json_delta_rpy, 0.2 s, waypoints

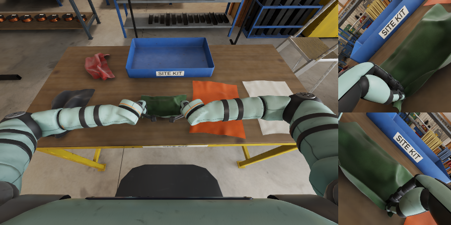R 418 -64 13, 0 6 -100, 100 2 0, 0, tips 13 36 104, 18 42 105, 6 40 104. L 420 119 14, 1 -4 -100, -100 -2 -1, 0, tips 13 -33 105, 18 -44 106, 4 -37 104. Base. Head 0 55. Camera 97 0 557, 52 0 -86, 0 -100 0

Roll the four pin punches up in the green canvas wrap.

{"right": {"position": {"x": 1.9, "y": 0.2, "z": -2.5}, "thumb": {"thumb_x": 3.5, "thumb_y": 29.9, "thumb_z": -17.0}, "index": {"index_x": -2.4, "index_y": -20.6, "index_z": -11.0}, "middle": {"middle_x": -1.6, "middle_y": -8.0, "middle_z": -5.2}}, "left": {"position": {"x": 2.4, "y": -0.3, "z": -1.5}, "thumb": {"thumb_x": 3.7, "thumb_y": -34.4, "thumb_z": -18.9}, "index": {"index_x": -3.3, "index_y": 21.6, "index_z": -11.2}, "middle": {"middle_x": 1.3, "middle_y": 8.5, "middle_z": -5.6}}, "base": {"forward": 0.0, "left": 0.2, "turn_left": 0.0}}
